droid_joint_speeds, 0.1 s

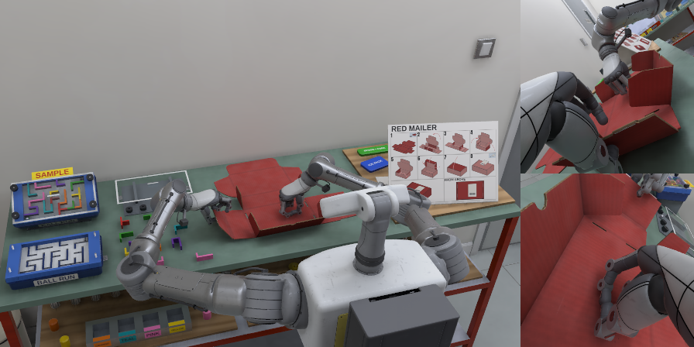R joints 63 32 -50 78 87 -69 -35, 717 -48 -1, 0 0 -100, 13 99 0, 0, tips 19 44 116, 26 54 115, 7 49 67, -11 46 60. L joints 50 57 -39 84 126 -55 -60, 701 209 63, 13 -48 -87, -22 84 -50, 17, tips 16 -26 122, 17 -74 124, 7 -46 80, -11 -44 71. Torso joints 659. Base. Camera -761 494 1274, 79 -23 -57, -27 -96 1

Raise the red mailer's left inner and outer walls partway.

[0.00, 0.00, 0.00, 0.00, 0.00, 0.00, 0.00, 1.00, 0.000, 0.000, 0.000, 0.000, 0.000, 0.000, 0.000, 0.000, 0.000, 0.000, 0.000, 0.000, 0.22, 0.02, -0.14, 0.20, -0.08, 0.18, 0.33, 0.84, 0.000, 0.000, 0.000, 0.000, 0.000, 0.000, 0.000, 0.000, 0.000, 0.000, 0.000, 0.000, -0.001, 0.000, 0.000, 0.00]
